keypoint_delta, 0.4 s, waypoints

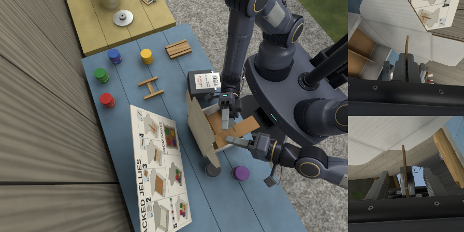R 176 642 169, -17 -10 -98, 45 88 -16, 60. L 179 634 135, -80 47 37, -44 -88 17, 2. Base. Camera 861, -1 94 33, 100 1 0

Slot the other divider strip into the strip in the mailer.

R497502555498508498488513504 L514488496503507500499499500
